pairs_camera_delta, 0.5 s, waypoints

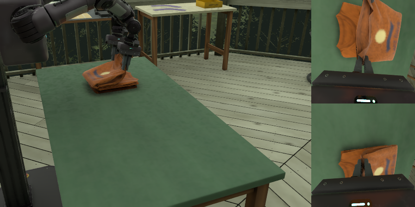R -155 -181 1640, -24 92 32, -87 -6 -49, 7. L -225 -246 1771, -14 98 14, -87 -6 -49, 6. Base. Camera 664, 0 -90 -43

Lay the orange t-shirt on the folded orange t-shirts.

R: position x=+22 y=+8 z=+16 rotation rx=-0.1 ry=+0.4 rz=-0.5 grip=-2 | L: position x=+22 y=+7 z=+15 rotation rx=+0.4 ry=+0.3 rz=-0.4 grip=-1 | base forward=+0 left=-1 turn_left=+0.0
